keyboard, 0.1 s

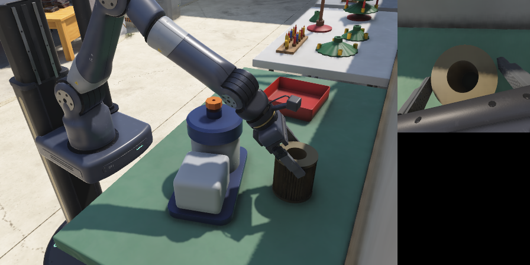R 204 496 633, 61 78 -9, -15 0 -99, 110. Camera 605, -3 55 84, 100 6 0

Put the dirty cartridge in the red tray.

> r1 x40
